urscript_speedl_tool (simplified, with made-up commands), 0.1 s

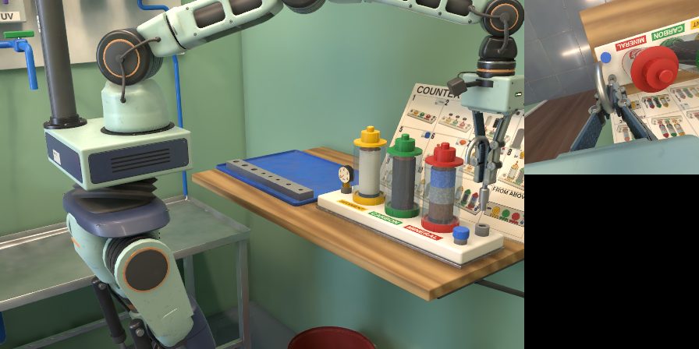R 406 319 1008, -2 100 -1, -57 0 82, 7. Base. Camera 479, -1 29 96, 100 3 0

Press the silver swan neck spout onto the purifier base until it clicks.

speedl(in_tool([0.000, 0.001, 0.045, 0.00, 0.00, 0.00]), a=5)
rq_move(255)
set_base([0.000, 0.000, 0.00])
